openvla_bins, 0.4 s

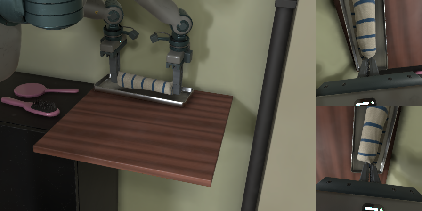R 68 -56 1503, 0 83 56, 32 -53 79, 5. L -159 -101 1567, -1 83 55, -33 52 -79, 6. Base. Camera 641, 5 -90 -44

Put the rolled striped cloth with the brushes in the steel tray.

129 126 132 131 129 126 13 130 126 132 131 128 127 2 128 128 128
